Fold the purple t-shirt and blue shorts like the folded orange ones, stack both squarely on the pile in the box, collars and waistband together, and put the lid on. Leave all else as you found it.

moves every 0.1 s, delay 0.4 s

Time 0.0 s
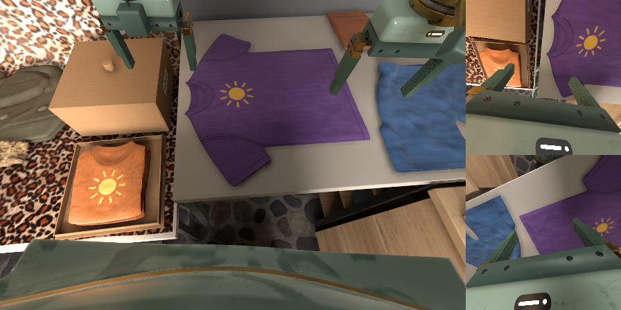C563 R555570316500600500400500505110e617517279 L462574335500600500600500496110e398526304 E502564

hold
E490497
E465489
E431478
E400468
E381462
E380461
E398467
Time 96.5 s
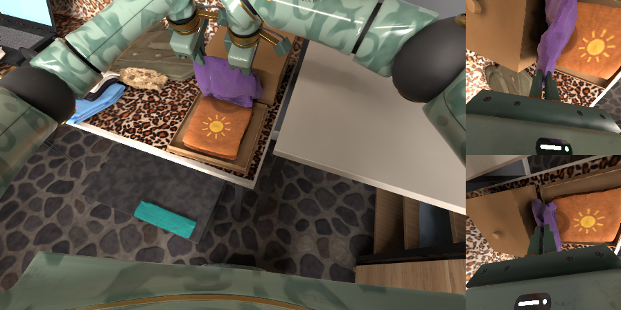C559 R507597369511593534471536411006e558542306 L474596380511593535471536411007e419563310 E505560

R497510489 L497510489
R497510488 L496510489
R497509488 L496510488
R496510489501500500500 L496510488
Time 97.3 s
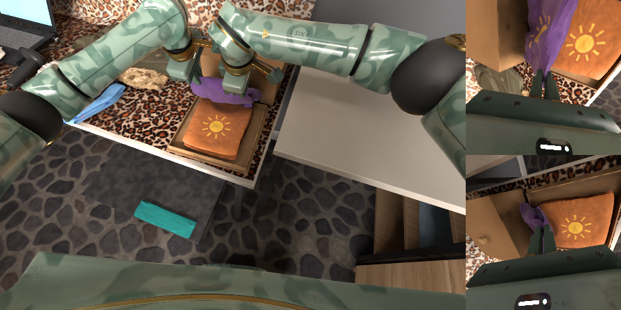C559 R504606360512593535471537412006e561548305 L471605371511593535471537412007e411569305 E505560

R496509489 L496509488
R496509489501500499500 L497509488
R497509488 L496509489501500500500
R497509488 L496509489
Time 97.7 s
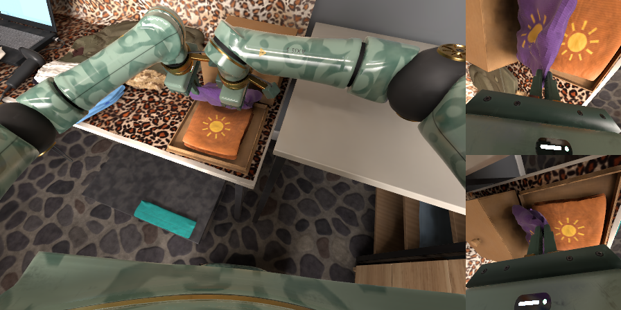C559 R503610355512592536471538412006e561550305 L469609366512592536472538412007e407572302 E505560

R497509489501500500500 L497509488
R496509489 L497508489501500499500
R497508489 L497508489
R496507489 L496508489
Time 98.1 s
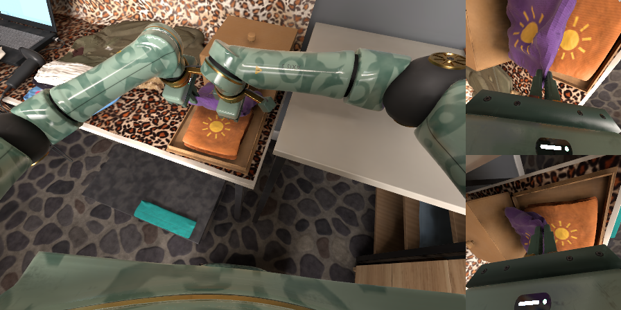C559 R501614350512592537472539412006e561553305 L467613361512592538472539413007e404575299 E505560

R497507489501501500500 L496508489
R497508489 L497508490501500500500
R497508490501500499500 L497507490
R497507491 L497507490501500500500
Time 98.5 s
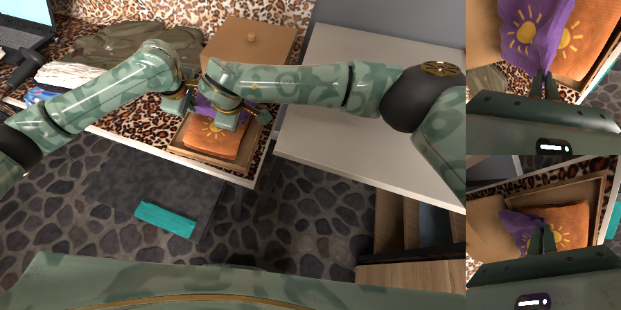C559 R500618345512592538472540413006e561555304 L466617356513592538472540413007e400577295 E505560

R497506490502500500500 L497506490502500500500
R497506490 L497507490
R498506491501500499500 L497506491501500499500
R497506491 L497506491501500499500
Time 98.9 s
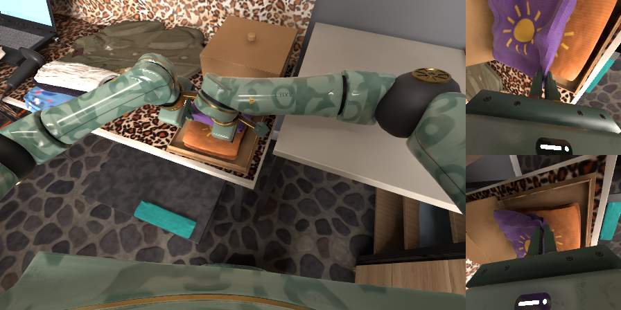C559 R498622341513591539472541413006e559557304 L465621352512591539472541413007e398579292 E505560

R497506491501500500500 L497505491
R497505491 L497505492501500500500
R498505492 L498505492
R498505492e496499501 L498505492
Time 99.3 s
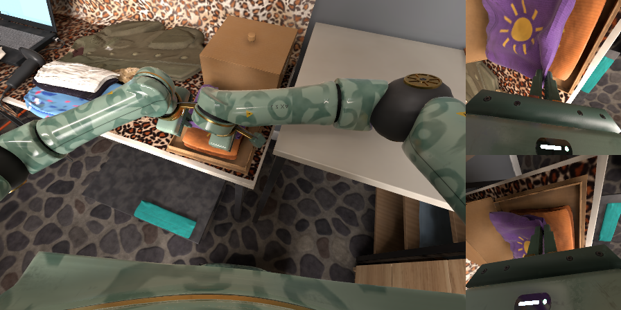C559 R497625337514590541472543414006e558559303 L463624348513590541472543414007e395580289 E505560

R498505492 L498505492
R498504493 L498505493
R498503494 L498504494
R499502496 L498502496
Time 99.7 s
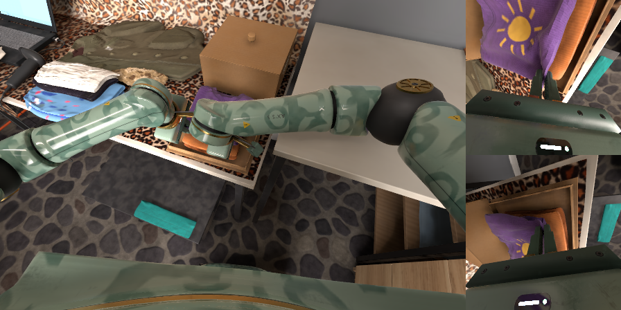C559 R496627334514590541472543414006e558560303 L462626345513590542472544414007e393581286 E505560

hold
R500500499
hold
hold
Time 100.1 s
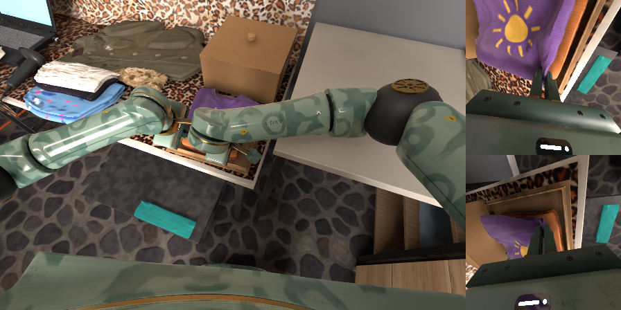C559 R495629331513590541472543414006e557560303 L461628342513590542472544414007e392582285 E505560

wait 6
R499500499 L500500498
R499500498499500500500 L499501497499500500500
R499501497498500500500 L499501497498500501500
R498501496498500501500 L499501497497500501500
R498501496498500501500 L499501496497500501500
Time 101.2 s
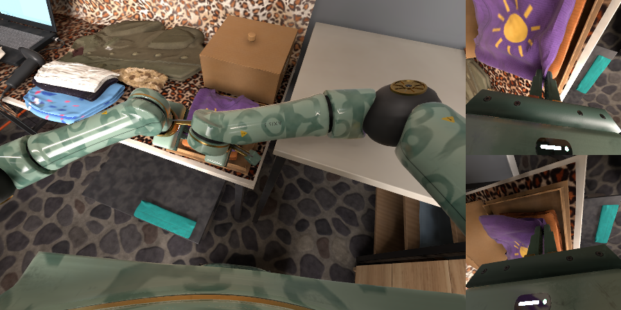C559 R495629331513590541472543414006e557560303 L461628342513590542472544414007e391582284 E505560

R498501497498500501500 L498501496498500501500
R498501497498500500500 L499501496498500501500
R499501497498500500500 L499501497
L499500499499501500500
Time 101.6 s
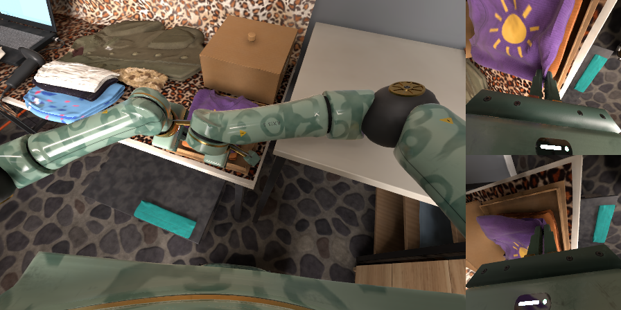C559 R494630329513591538471541413006e556561302 L461629341512592538472540413007e392581285 E505560

hold
hold
hold
R500500500500500500520 L500500499500500500519
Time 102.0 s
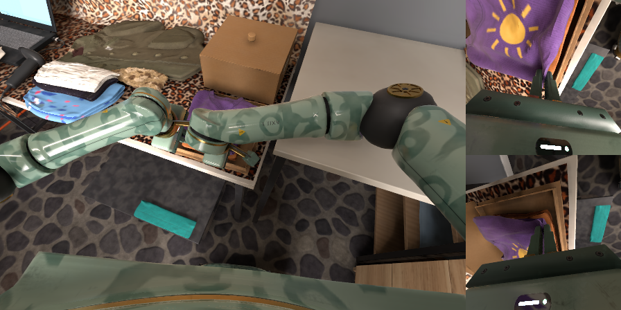C559 R493630329512592536471538412006e556562302 L460629340512593536471538412007e391581285 E505560

hold
hold
hold
hold
hold
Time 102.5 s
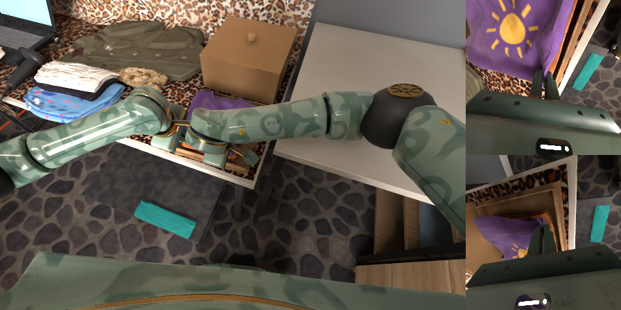C559 R493630329512592536471538412025e556562302 L460629339512593536471538412026e391581285 E505560

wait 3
R499494497498499501500 L500495498499500500500
R498488495497499501500 L500490496497500501500
R498484494496500502500 L499487495497499501500
R499483494495500502500 L498486495496500501500
R500482495495500502500 L498485495496500502500
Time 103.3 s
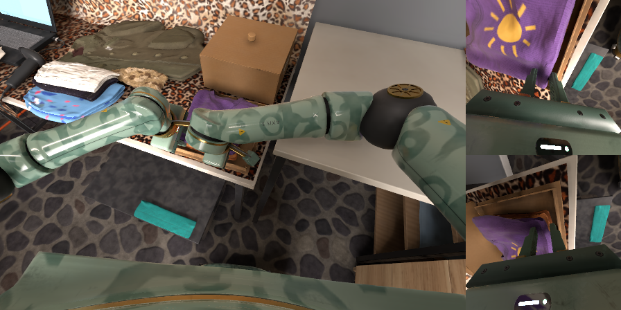C559 R493630329512593536471538412026e557561302 L460629339512593535471537412026e391581285 E505560

R500482495495499502500 L499484496496500502500
R501481496495497501500 L499483497495499501500
R502480497495496500500 L499483498495498501500
R504479498496495500500 L498482499495498502500
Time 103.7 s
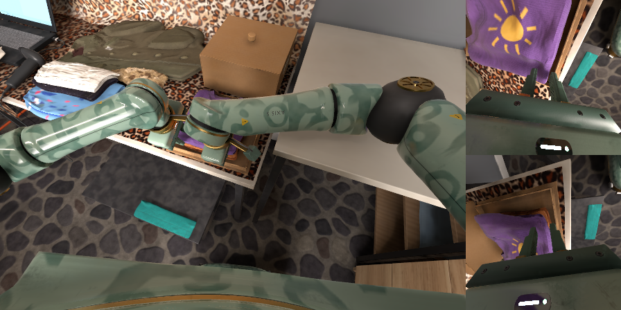C559 R493624326509595530471531410026e559558303 L460624338510595531471532410026e391578288 E505560

R506480498496494501500 L498481499495498502500
R507479499495494501500 L498481500495497501500
R509479499495494500500 L497481501495496501500
R510479499495494500500 L496481502495497501500
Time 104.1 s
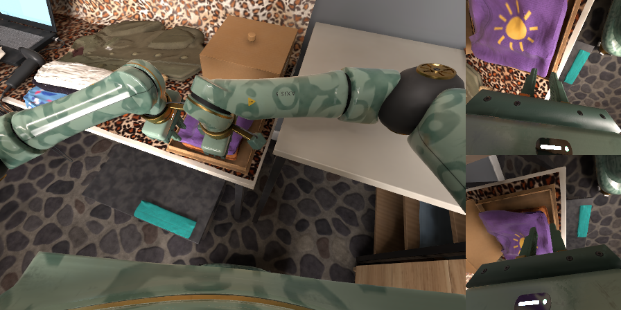C559 R493615325507597523474524406026e561553304 L459617336508597525472526408026e392573292 E505560

R513480499495494501500 L495480502495497501500
R514480500496494501500 L495481503495497501500
R515481500496495500500 L495481504495497501500
R516481501495495500500 L494482504495497502500e503487507
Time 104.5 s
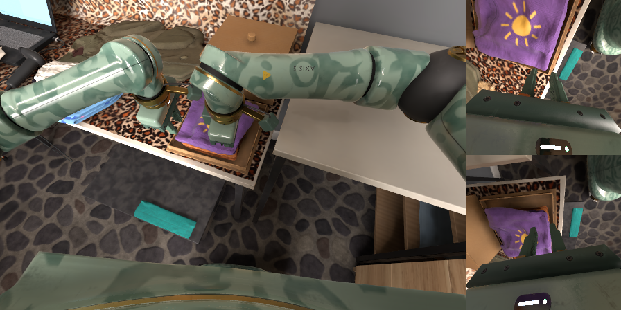C559 R497606325504598517483517403026e566547305 L458609337505598518476518405026e392566296 E505560

R517482502495494501500 L494483505496497502500
R518484502496495501500 L494484506496497501500
R518486502497495500500 L494484506496498501500
R517486503497495500500 L494485506496498501500
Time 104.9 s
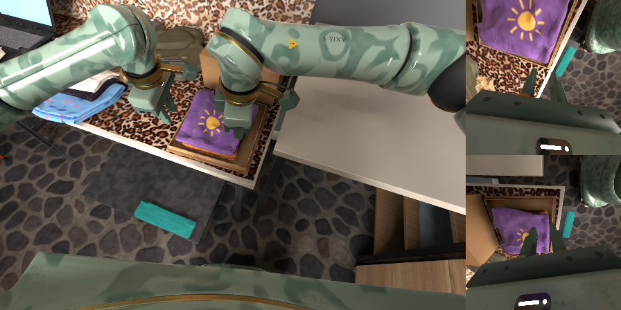C559 R503598325502599510491511401026e573542304 L456601338503599510480511403026e393560299 E505560

R516487503496496500500 L495486506497498501500
R516489504497497500500 L496488506497498501500
R515491503498497500500 L496490506497498501500
R509494501498498500500 L498493503
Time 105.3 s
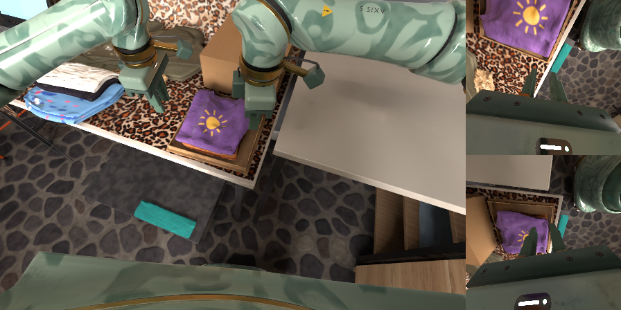C559 R510592326500600505499505400026e580538303 L453594341501600504483504401026e394554302 E505560

L499497501
R500499500
hold
hold
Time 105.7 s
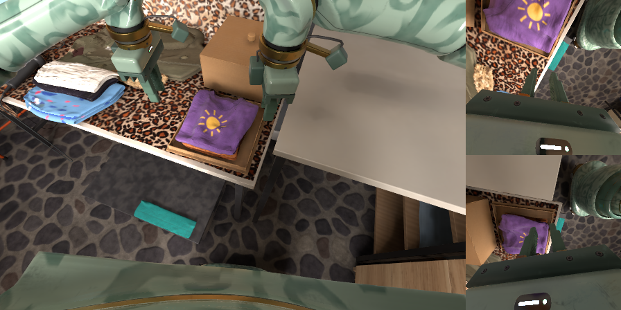C559 R517587328500600500504500400026e584535301 L451590344500600500486500401026e395550303 E505560

hold
B500500499
B502499497
B504498493
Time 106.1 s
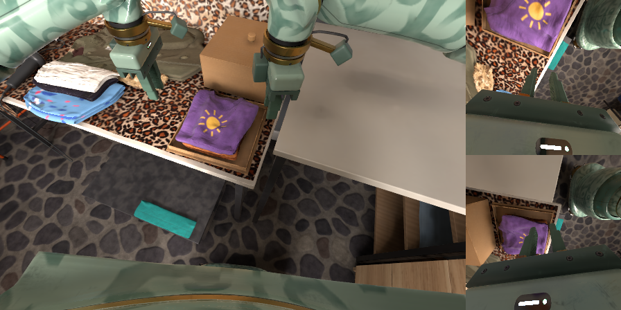C559 R517587328500600500504500400026e584535301 L451589344500600500486500401026e395550303 E505560

B505497489
B507495485
B509494482
B511493478
B512492475
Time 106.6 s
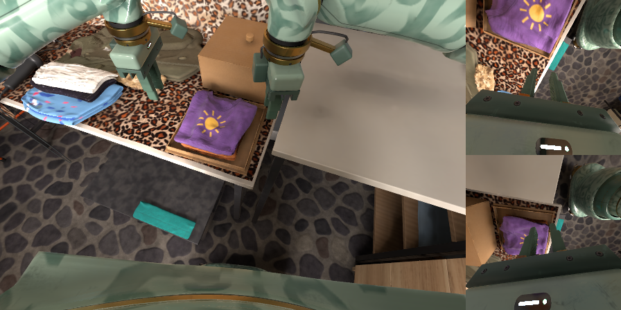C559 R517587328500600500504500400026e585535301 L451590344500600500486500401026e395550304 E505560

B514491472
B515490468
B516489465
B517489463
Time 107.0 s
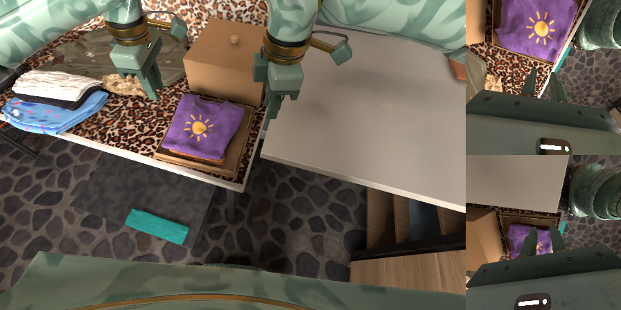C559 R517587328500600500504500400026e585535301 L451590344500600500486500401026e396550305 E505560

B519488461
B520487458
B521486456
B522485455
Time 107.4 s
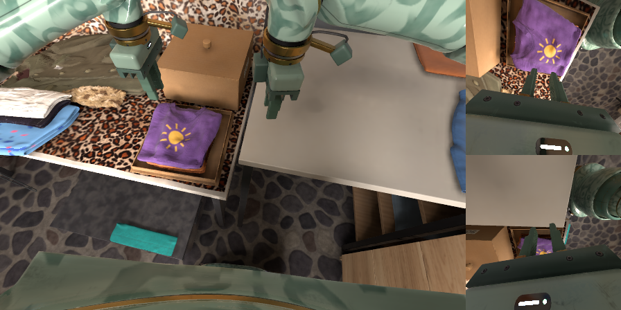C559 R517587328500600500504500400026e586535301 L451590344500600500486500401026e397550306 E505560

B522485453
B523485452
B523484451
B523484451
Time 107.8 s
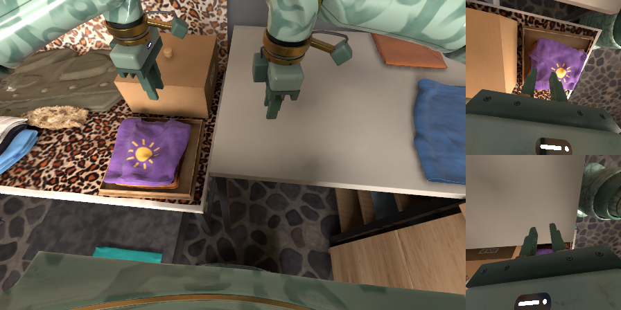C559 R517587328500600500504500400026e586535301 L451590344500600500486500401026e397550306 E505560

B523484451
B524484450
B524484451
B523484451
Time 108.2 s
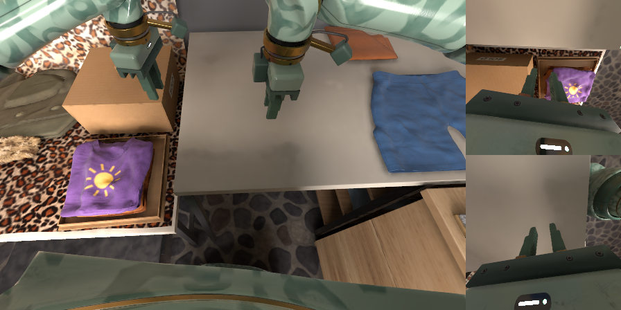C560 R517587328500600500504500400026e587535301 L451590344500600500486500401026e397550306 E505560

B523485452
B522485454
B521486455
B520486457
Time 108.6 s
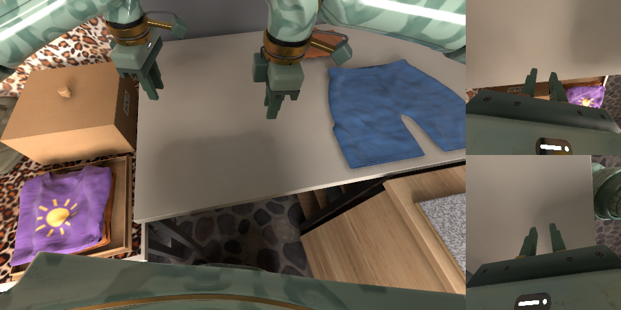C560 R517587328500600500504500400026e587535301 L451590344500600500486500401026e397550306 E505560

B520487459
B519488461
B517489464
B516489467
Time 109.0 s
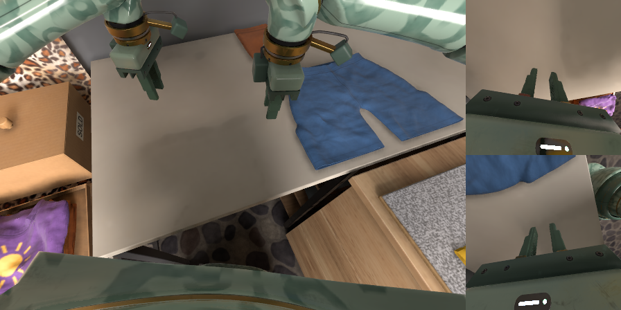C560 R517587328500600500504500400026e586535301 L451590344500600500486500401026e397550306 E505560

B515490469
B513491472
B511493476
B510494479
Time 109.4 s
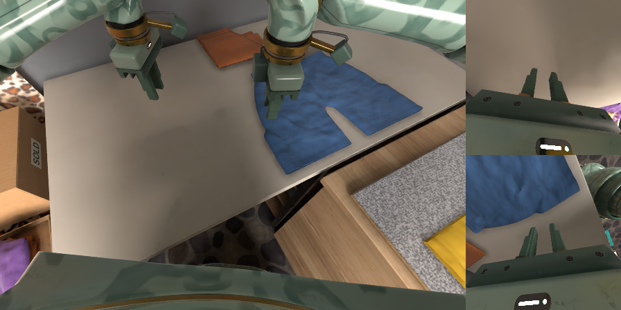C560 R517587328500600500504500400026e586535301 L451590344500600500486500401026e396550305 E505560

B509495483
B507495486
B505497490
B503498494
